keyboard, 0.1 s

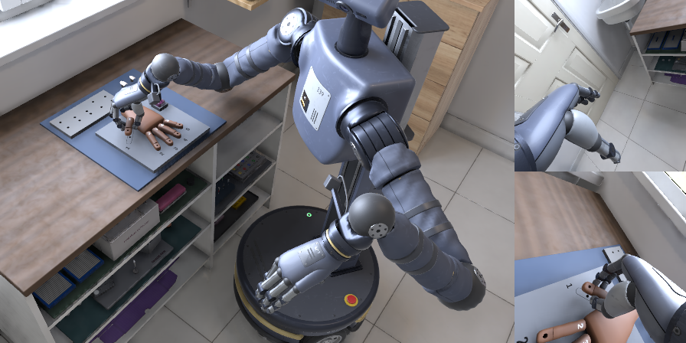R -285 963 1063, -4 100 -2, -100 -4 -3, 16, tips 15 30 124, 24 61 125, 6 62 125, -10 42 56, -22 42 51. L 131 800 472, 0 100 0, 95 0 31, 96, tips 15 12 123, 21 -106 124, 4 -106 125, -13 -107 122, -28 -104 102. Base. Camera 1032, 6 73 69, 100 -8 0

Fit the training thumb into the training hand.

R> a1 f6 x15
